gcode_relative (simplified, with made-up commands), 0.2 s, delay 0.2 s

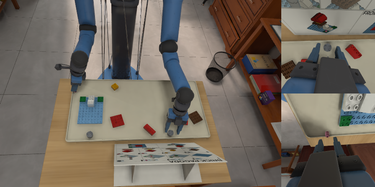R 393 -286 62, 4 -29 -96, 99 14 0, 36. L 662 229 57, 39 -8 -92, -21 -98 0, 52. Base. Camera 986 -70 949, -52 14 -84, 8 99 12

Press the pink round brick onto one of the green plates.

G4 P0
